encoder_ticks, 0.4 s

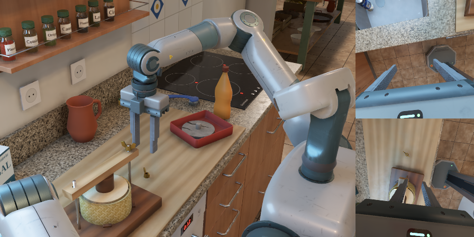R joints 126 29 -108 105 -60 83 -20, 542 -114 1122, 1 0 -100, -100 0 -1, 48. L joints 23 121 -5 126 125 -89 28, 329 474 1152, 0 0 -100, 0 -100 0, 128. Torso joints 668. Base. Camera -48 758 1779, 43 -77 -48, -87 -50 2
3481,2377,820,3244,1364,2996,1815,48,2308,3430,1994,3478,3474,1037,2362,128,668,0,0,2048

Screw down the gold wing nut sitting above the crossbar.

3458,2313,835,3184,1370,2999,1765,48,2306,3430,1994,3478,3474,1038,2362,128,668,0,0,2048
